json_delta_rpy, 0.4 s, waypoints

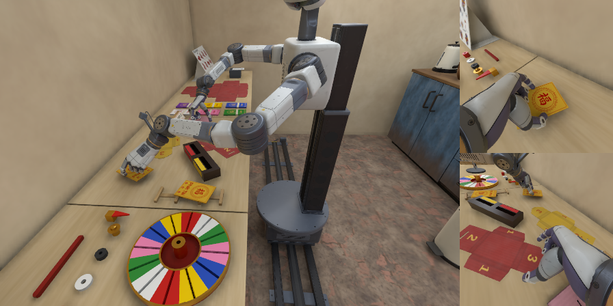R 526 29 61, -34 36 -87, 73 68 0, 57, tips 15 -2 124, 15 96 125, 6 44 74, -10 40 66, -21 39 60. L 716 403 35, 44 -24 -86, -48 -88 0, 41, tips 17 -12 120, 15 -91 120, 6 -45 63, -10 -42 56, -22 -42 51. Base. Camera 268 1039 525, 10 -84 -54, -99 -9 -4

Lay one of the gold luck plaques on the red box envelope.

{"right": {"position": {"x": -0.1, "y": -0.1, "z": -0.2}, "rotation": {"roll": 0.0, "pitch": 0.0, "yaw": -0.1}, "thumb": {"thumb_x": 0.4, "thumb_y": -0.8, "thumb_z": 0.2}, "index": {"index_x": 0.1, "index_y": 0.8, "index_z": 0.1}, "middle": {"middle_x": 0.0, "middle_y": -0.2, "middle_z": -0.6}, "ring": {"ring_x": 0.0, "ring_y": -0.3, "ring_z": -0.4}, "little": {"little_x": 0.3, "little_y": 0.0, "little_z": 0.1}}, "left": {"position": {"x": -0.4, "y": 0.7, "z": 14.9}, "rotation": {"roll": 0.1, "pitch": 0.0, "yaw": -0.1}, "grip": 0.27, "thumb": {"thumb_x": -3.0, "thumb_y": -11.0, "thumb_z": -4.0}, "index": {"index_x": 1.8, "index_y": 21.3, "index_z": -2.0}, "middle": {"middle_x": 0.0, "middle_y": 0.0, "middle_z": -0.1}, "ring": {"ring_x": -0.2, "ring_y": -0.2, "ring_z": -0.3}, "little": {"little_x": 0.4, "little_y": -0.1, "little_z": 0.1}}}
